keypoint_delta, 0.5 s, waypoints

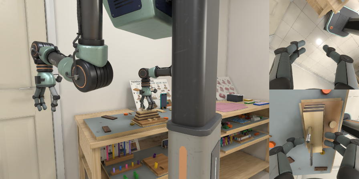R 74 234 1009, 3 100 -3, 47 -3 -88, 48, tips 0 -33 130, 12 33 131, -12 32 131. L -369 135 653, 0 100 -1, 92 0 -39, 48, tips 0 33 146, 12 -32 146, -12 -32 146. Base. Camera 326, 0 10 99, 100 2 0

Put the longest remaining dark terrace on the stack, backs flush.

R454451497511500500488501500t500501500i500499500m500499500 L501500500504500499495500502t500500499i500500500m500500500 B500500500
